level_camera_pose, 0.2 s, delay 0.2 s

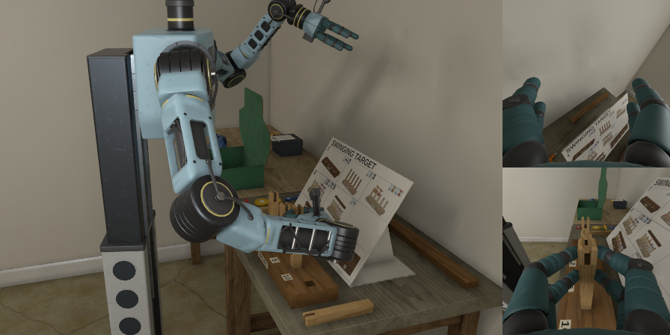R 114 495 1028, -28 23 93, 96 -2 29, 15, tips 18 -14 130, 19 17 130, -19 16 131, -19 -15 130. L 273 102 1375, 82 41 -40, -40 -9 -91, 112, tips 19 66 131, 19 -66 131, -19 -66 131, -19 66 131. Base. Camera 669, 0 33 94, 100 0 0
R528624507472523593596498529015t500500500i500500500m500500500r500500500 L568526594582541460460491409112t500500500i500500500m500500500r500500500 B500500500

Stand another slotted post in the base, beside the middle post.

R528630507473523593596498529000t500524487i500460473m500459471r500539474
